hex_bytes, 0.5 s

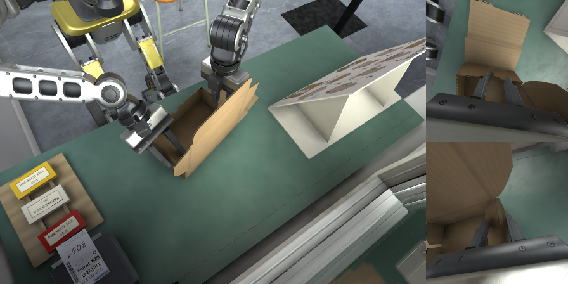R -32 611 245, 61 70 -38, -63 14 -76, 38. L 90 600 402, 9 99 -13, 76 -15 -63, 33. Base. Camera 663, 10 90 42, 99 -11 0

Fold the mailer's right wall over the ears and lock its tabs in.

73A84C8C36E58076EFD29800800800800800800AB0800800800
